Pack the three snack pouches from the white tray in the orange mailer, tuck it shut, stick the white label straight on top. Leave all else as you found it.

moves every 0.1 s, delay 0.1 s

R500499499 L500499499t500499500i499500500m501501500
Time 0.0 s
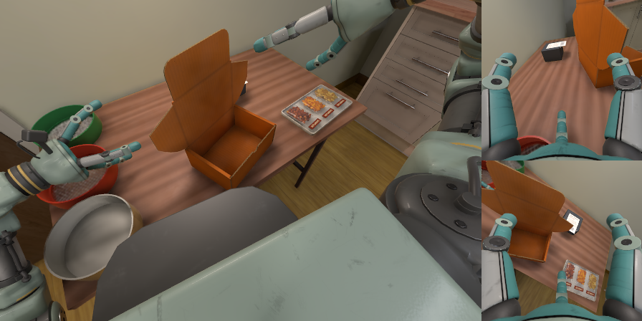C556 R524539346439557555569506572142t500418647i571541647m429541647e611551329 L431586325565517575575469442142t500582647i571459647m429459647e401625232

L497493501497500500500t500491500i492505500m508505500
L492485505492499500500t500488500i490506500m510506500
L481471511483496500500t500489500i490506500m510505500
L467458518473492500500t500492500i491505500m510505500
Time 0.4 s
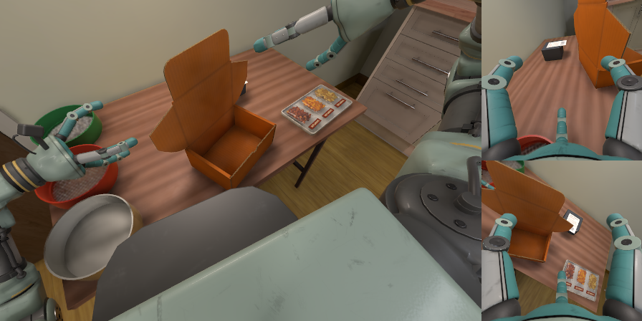C556 R524540347439557555569506572142t500418647i571541647m429541647e611551329 L429583327564522574576465445124t500570647i561465647m439465647e396621236

L454450520466484498500t500494500i490505500m510505500e442421546
L444447517461475494500t500495500i490505500m509506500e446413541
R500498498 L442450511461467490500t500495500i491506500m509506500e456417530
L443456505463462486500t500493500i497502500m504502500e465423521
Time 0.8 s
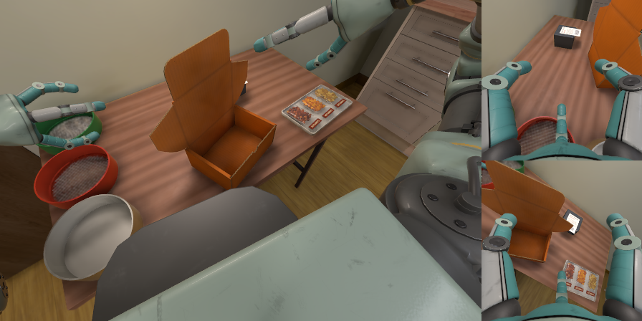C556 R524540346439557555569506572142t500418647i571541647m429541647e611551328 L413569333550548572582446480102t500563647i549471647m451472647e379596248

L449464500466459483500t500492500i496502500m504502500e474434514
L455473498468458481500t500491500i496502500m503502500
L461481497471456480500t500500499i494503500m506503500e483448503
L466487496473455479500t500490499i481511497m519511497e484451497
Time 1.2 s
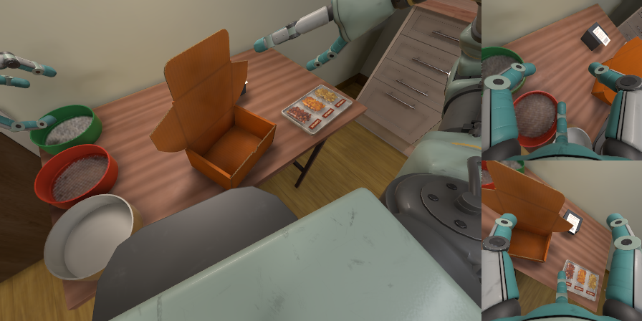C556 R524539346439557555569506572142t500418647i571541647m429541647e611551329 L397560333530567568566434536089t500554647i544474647m455474647e371576252

L469492495475454479500t500498500i500501500m501500500e486452495
L472496495476453480500i502499500m498499500e488455493
L475499494478452481500t500502500i509495501m491495501e491455495
L476501493479451482500e493457495
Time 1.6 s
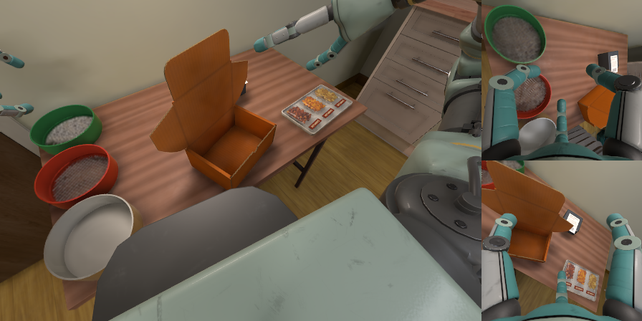C556 R524539346439557555569506572142t500418647i571541647m429541647e611551329 L388559332514580558522440577082t500551647i542476647m459476647e367561250

L476502492481449484500e494458494
L475502490483448486500e497459495
L475501488485448488500e498459494
L474499487488448491500e500459495
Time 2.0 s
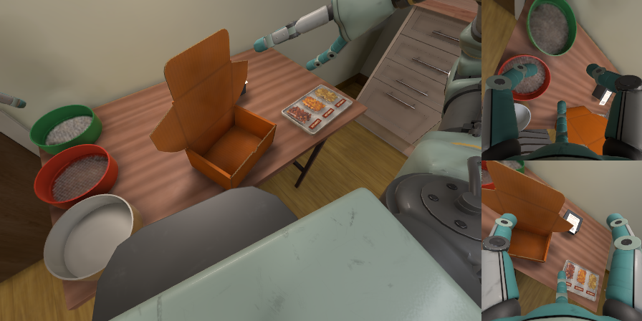C556 R524539346439557555569506572142t500418647i571541647m429541647e611551328 L380560329499589545467458584086t500551646i544475647m456474647e365548248

L476498487490454493500e501467496
L481498489493463496500e502474498
L487497491496475497500
L493498495
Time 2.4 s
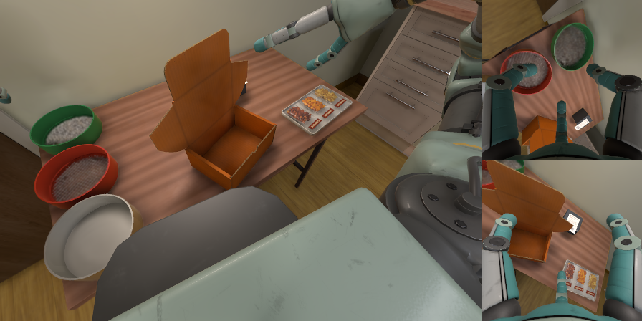C556 R524539346439557555569506572142t500418647i571541647m429541647e611551328 L373560326487594533431468565086t500551646i544474647m456474647e365539246

hold
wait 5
L501498498
hold
hold
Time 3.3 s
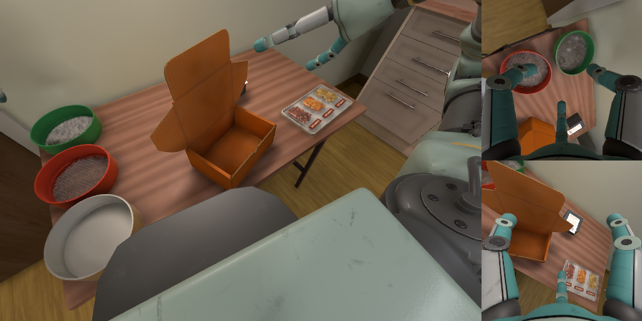C556 R524539346439557555569506572142t500418647i571541647m429541647e611551329 L372560325486594532428469561086t500551646i544474647m456474647e366538246

L500498498
hold
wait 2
B499497502
B496491506
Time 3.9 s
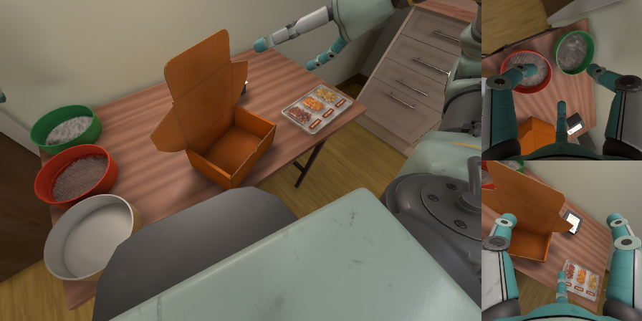C556 R524539346439557555569506572142t500418647i571541647m429541647e611551329 L372560325486594532428469561086t500551646i544474647m456474647e366538246

B492482513
B487472519
B483462526
B480454531
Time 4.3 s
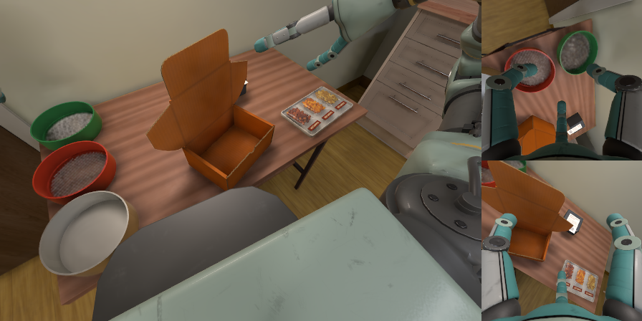C556 R525539346439558555569505572142t500418647i571541647m429541647e615551329 L372560325487594532427469561086t500551646i544474647m456474647e369538244

B478448535
B476443539
B475438542
B474435544
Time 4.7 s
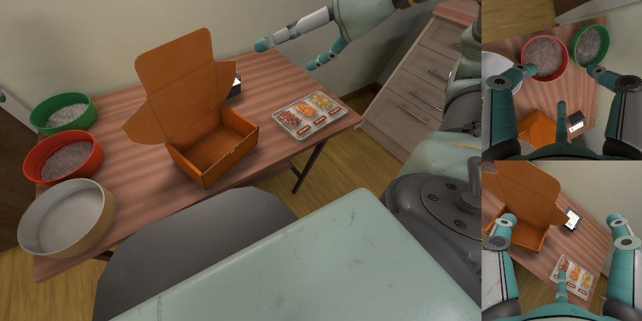C556 R524539346439557555569506572142t500418647i571541647m429541647e614551331 L372560325486594532428469561086t500551646i544474647m456474647e369538244

B474435544
B473435544
B474437543
B475440541
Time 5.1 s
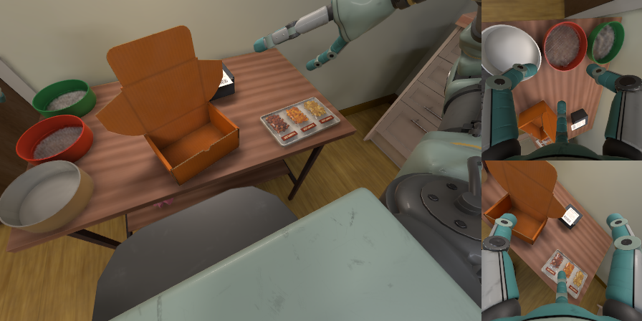C556 R524539346439557555569506572142t500418647i571541647m429541647e613551330 L372560325486594532428469561086t500551646i544474647m456474647e369538244

B477446537
B480452533
B483459528
B486467523
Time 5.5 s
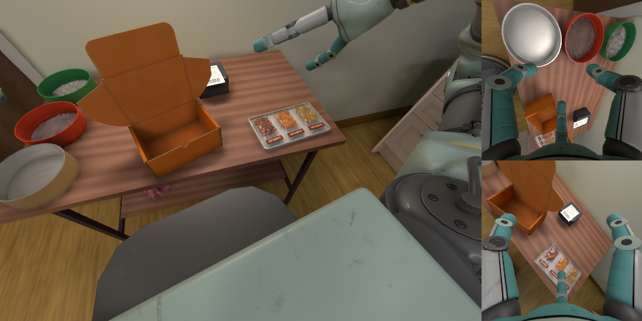C556 R524540347439557555569506572142t500418647i571541647m429541647e611551330 L371559325486594532428468561086t500551646i544474647m456474647e366538245

B489476516
B493486510
hold
hold
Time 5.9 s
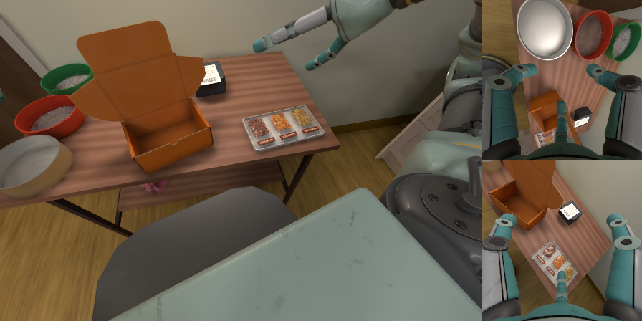C556 R524540346439557554569506572142t500418647i571541647m429541647e609551329 L371559325486594532428468561086t500551646i544474647m456474647e364538246

hold
hold
hold
hold
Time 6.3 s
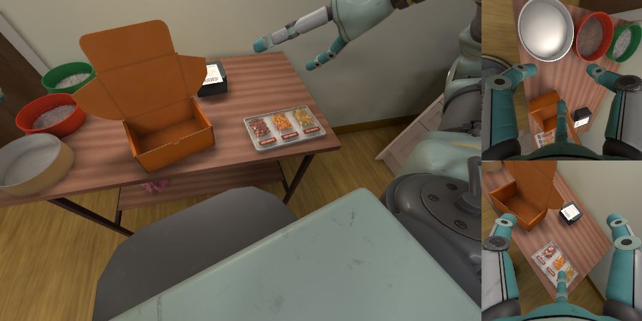C556 R524539346439557555569506572142t500418647i571541647m429541647e612551328 L372560325486594532428469562086t500551646i544474647m456474647e366538246

hold
hold
hold
hold
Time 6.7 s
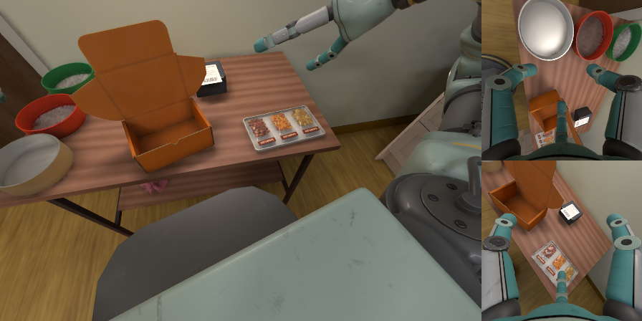C556 R524539346439557555569506572142t500418647i571541647m429541647e611551328 L372560325486594532428469561086t500551646i544474647m456474647e365538246

hold
R495506501494499501500t500502500i499499500m501499500 L502499499t500498500i499501500m501501500
R489515503487498503500t500510500i492495500m508495500 L503499500t500490500i491505500m508505500
R480530508475498508500t500512500i490494500m510494500 L504499501t500488500i490506500m510506500
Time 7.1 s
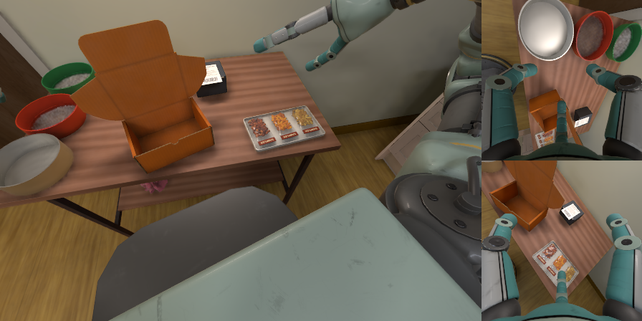C556 R523541347438559551569510572140t500422647i568539647m432539647e610552329 L372560325486594532428469561081t500548647i542476647m458476647e365538246

R475540512465499514500t500510500i491495500m509495500 L504499502t500488500i490506500m510506500
R474544514458503520500t500507499i491495499m509495499e484558504 L504499502t500499500i498501500m502501500
R477541515455507525500t500506500i491495500m509495500e484567498 L505499502t500492498i489506497m511506497
R482532516456511528500t500505500i490495500m509495500e481571494 L505498501t500497500i496502500m504502500e501495502
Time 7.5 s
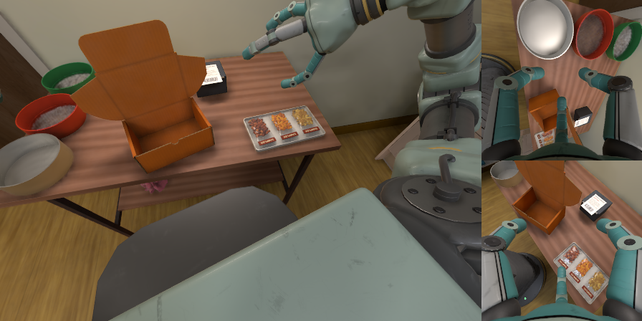C556 R515554350427563526564550559112t500434647i555532647m445532647e606568331 L373560326486594532428469561060t500538646i533481646m467481646e366538247

R486524518457515530500t500506500i490494500m510494500 L505498501t500496500i497502500m503502500e502494503
R490515520458518531500t500507500i490494500m510494500 L505498500t500493499i491505498m509505498e502494503
R492508523459520531500t500508500i490494500m510494500 L504499501t500483495i478513491m522513491
R495502528461522532500t500508500i496498500m504498500 L505499501t500501501i502499501m498499501
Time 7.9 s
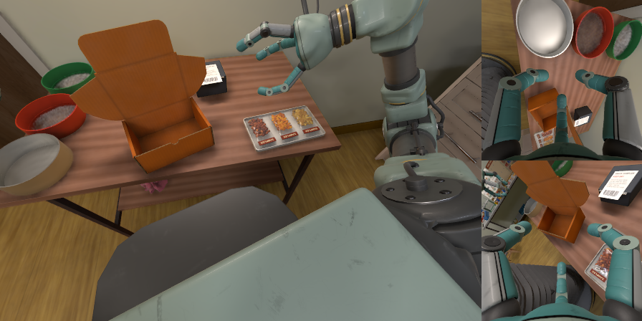C556 R510560356412545515547587516089t500443647i543525647m457525647e599589327 L375559326486594532428469561033t500527644i520488644m480488643e366536247

R497497532462523532500t500508500i496498500m504498500 L506499502m491495503
R500495536463524532500t500508500i497498500m504498500 L507499503
R502493538463525531500t500508500e456544490 L509499503i505497501
R505494541462526531500t500506499i489494498m511494498 L509499504
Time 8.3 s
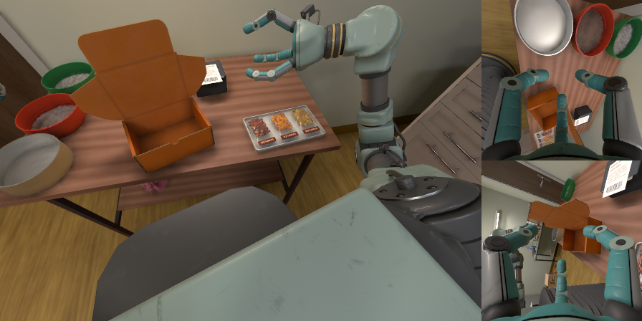C556 R510558367405520525512595470075t500453647i539523647m461522647e588606323 L377560328486594532428469561050t500534647i529484647m472484646e367536249

R508495543462527530500t500502500i499499500m501500500 L510499504
R510498545462527530500t500501500 L510499504
R512501545462528529500e454522497 L510499504
R512506544461528528500m498501500 L510499504
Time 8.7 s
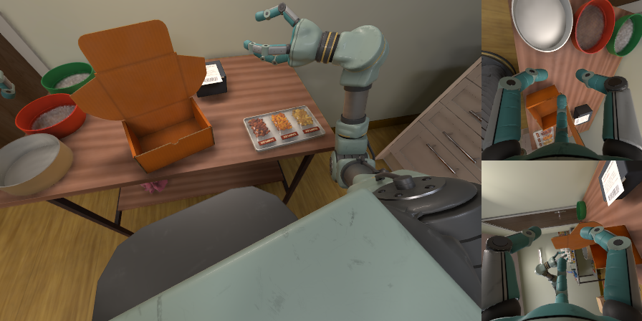C556 R512557382412505547470572437071t500456647i537521647m463522647e574615321 L380560329486594532428469561051t500534647i529483647m471483646e368536251

R513511542461529527500i501501500 L510499504
R512518538460529525500 L510499504
R512523532460528523500e478504500 L510499504
R509524524464525519500e500499501 L509499504
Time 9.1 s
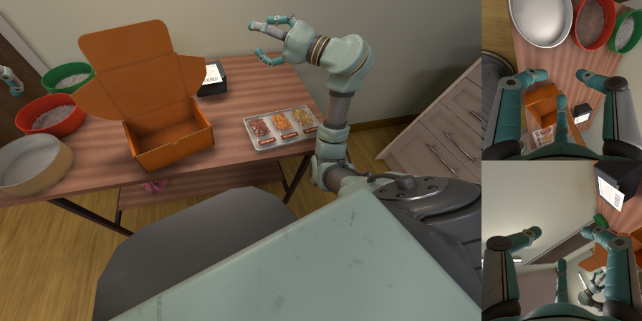C556 R517562396429508570435528430072t500456647i538522647m462522647e562619321 L383560331486594532428469561051t500534647i529483647m471483646e369535253

R507523516468521515500e533490501 L507499503
R505522510472518512500e567475503 L505499501
R503522505475516509500e591454505 L504498501
R501523500477515508500e600431509
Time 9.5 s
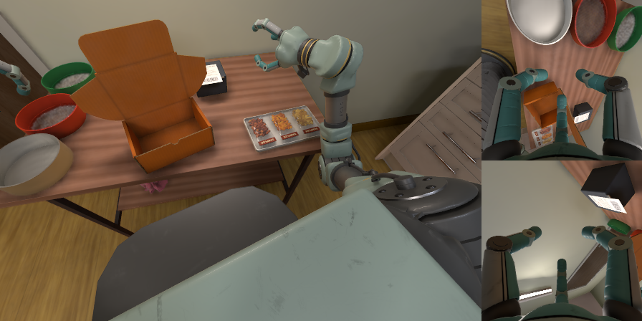C556 R519570401443523579419496442072t500456647i538522647m462522647e578613322 L385560332486594532428469561051t500534647i529483647m471483646e370535254

R500524496477513506500e593412512 L503498500
R500526494477513506500e572408514 L502499500
R502528491475514505500e545421515 L502499500
R502536482469517504500e516443518 L502499500
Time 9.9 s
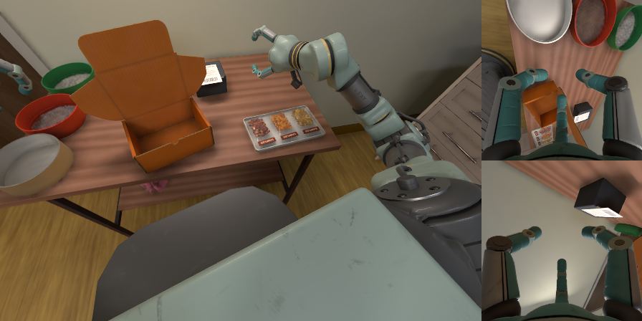C556 R518579400452539579412478457072t500456647i538522647m462522647e603586326 L385560332486594532428469561051t500534647i529483647m471483646e370535255

R499543471461520502500e493467522 L503500501
R496546455456521498500e478480526 L504499501
R495544442454520493500 L504499501
R496537432456517489500e470478528 L504499501
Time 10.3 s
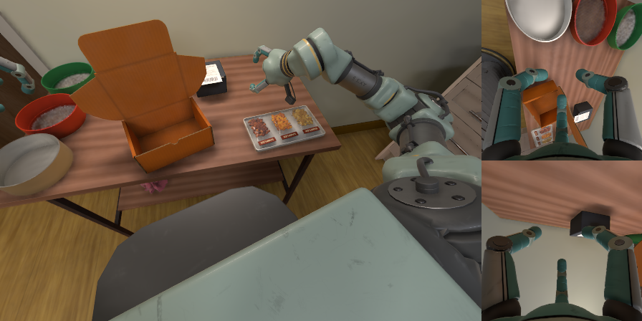C556 R518594388468571563406467490072t500456647i538522647m462522647e600577333 L387560333486594532428469561051t500534647i529483647m471483646e370535256

R498529429460514486500e471475526 L504499501
R500519438468510486500 L505498501
R501511452477506489500 L504499501
R501505471486503493500 L503499500
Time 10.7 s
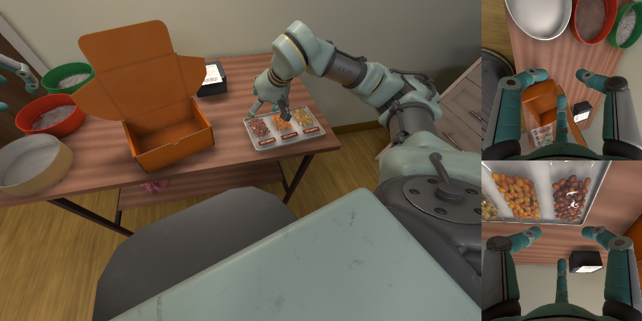C556 R518603368486593535403480513072t500456647i538522647m462522647e593570339 L388560334486594532428469561051t500534647i529483647m471483646e371535257

hold
hold
hold
hold
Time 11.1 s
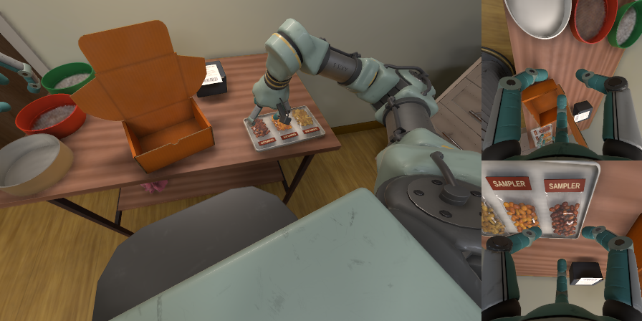C556 R518604364489595529402484515072t500456647i538522647m462522647e591569340 L388560334486594532428469561051t500534647i529483647m471483646e371535257

R500499499
hold
R500499498
R500498498
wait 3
R500505501t500504500i496498500m504498500e499501500
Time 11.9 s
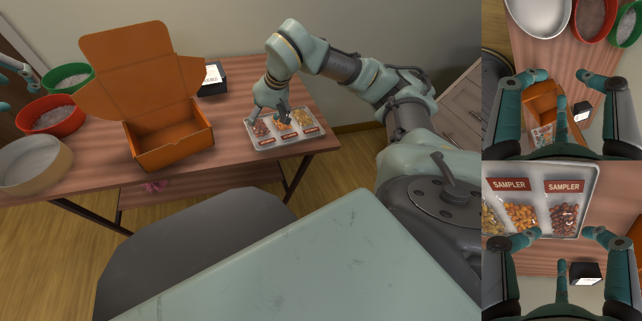C556 R518603364489595529402484515072t500456647i538522647m462522647e591569340 L388560334486594532428469561051t500534647i529483647m471483646e371535257

R499512502t500505500m504497500
R499522504t500505500i495497500m504497500
R498528504500501500500t500505500i495497500m504497500
R499529503t500505500i495497500m505497500
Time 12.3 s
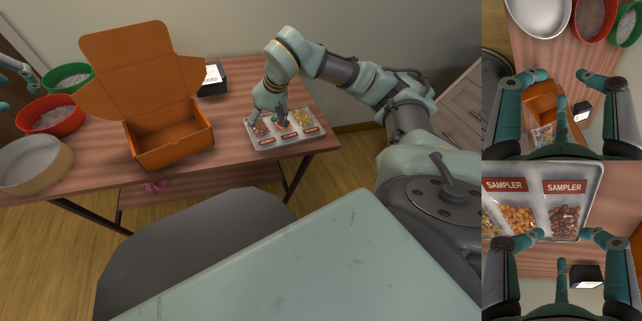C556 R518609365489595529402484515061t500462647i533519647m466519647e591572340 L388560334486594532428469561051t500534647i529483647m471483646e371535257

R499525502t500505500i495497500m505498500
R500517500t500505500i495497500m505498500
R500510499t500505500i495497500m505497500
Rt500505500i495497500m504497500
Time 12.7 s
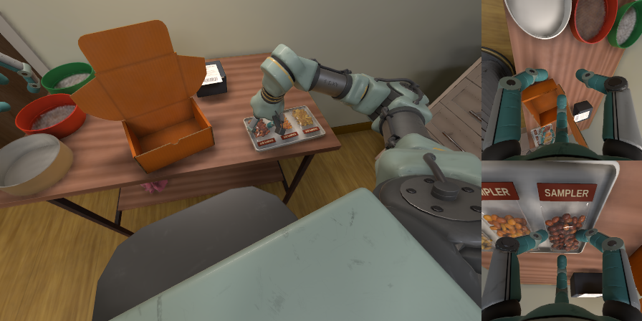C556 R518616366489595529403484516047t500468647i527516647m472516647e592576338 L388560334486594532428469561051t500534647i529483647m471483646e371535257

R500502498t500505500i496497500m504497500
R501501498t500505500i496497500m505497500
R501501498t500505500i496497500
R501501497t500505500i496497500m505497500
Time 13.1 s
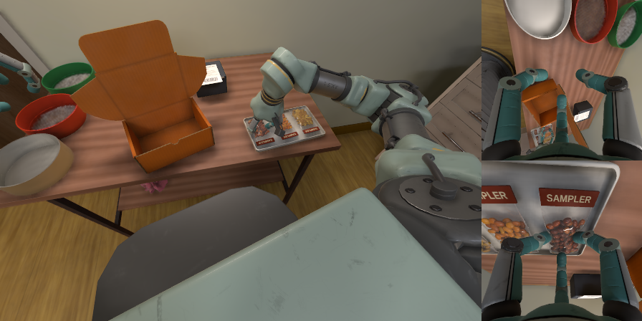C556 R518616366489595529403484516036t500474647i523514647m477513647e592576338 L388560334486594532428469561051t500534647i529483647m471483646e371535257

Rt500505500i496496500m505497500
R501500497t500505500i496497500m505497500
R502500497t500506499i497497500m505497499
R502501497t500506499i496497500m506497499
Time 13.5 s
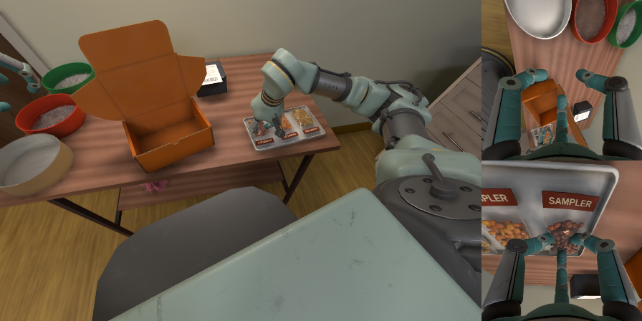C556 R518616365489595529403484516027t500479647i519512647m481511647e592576338 L388560334486594532428469561051t500534647i529483647m471483646e371535257

R502501497t500506500i496496500
Rt500505500i496496500m506497500
R501501497t500506500i496496500
R501501497t500507499i495496500m507496499
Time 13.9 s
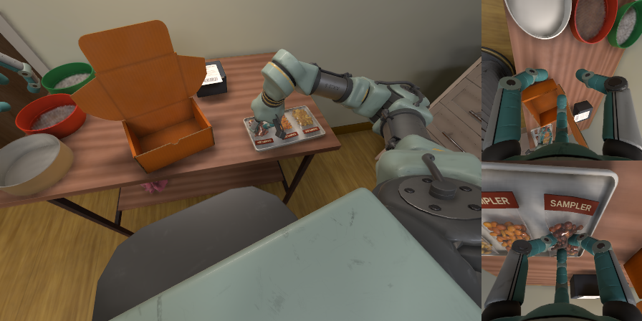C556 R518617365489595529403484516019t500484648i515510647m484509648e592577338 L388560334486594532428469561051t500534647i529483647m471483646e371535257

R502501496t500507499i495495499m508496498
Rt500507499i495495499m508495498
Rt500507499i499497499m506497498
Rt500503498i498496498
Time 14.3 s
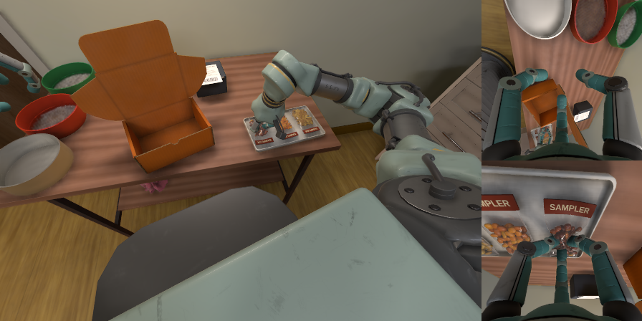C556 R518617364489595530403484516012t500489648i512510647m487508649e593577338 L388560334486594532428469561051t500534647i529483647m471483646e371535257

Rt500507496i493493496m510494495
Rt500508496i491492496m512493494
hold
hold
R501493499
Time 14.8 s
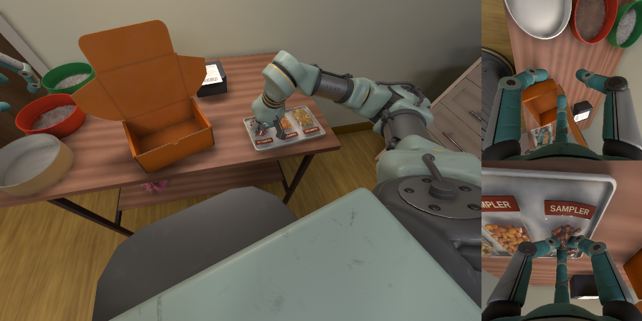C556 R518617364489595530403484516008t500490647i510509647m489506648e593577338 L388560334486594532428469561051t500534647i529483647m471483646e371535257

R500484499
R497467499499498499500
R490452498499494499500
R473446495499484498500m509495495e472462523
